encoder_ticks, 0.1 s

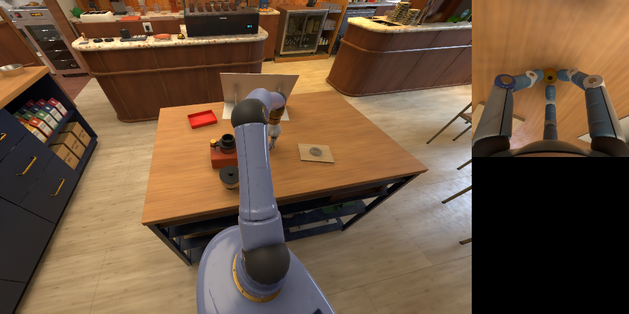R joints 18 48 -38 77 31 65 -35, 480 -359 25, 0 1 -100, 91 -41 0, 24, tips 0 -21 146, 17 10 146, -16 10 145. Torso joints 462. Base. Head -30 48. Camera 9 111 645, 58 -34 -74, -50 -86 0
2256,2595,1617,2927,2396,2787,1646,24,0,-21,146,17,10,146,-16,10,145,462,0,0,2048,1704,2592

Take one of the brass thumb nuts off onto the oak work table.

2246,2565,1607,2910,2377,2830,1665,29,0,-23,147,19,11,145,-19,11,146,462,0,0,2048,1704,2592
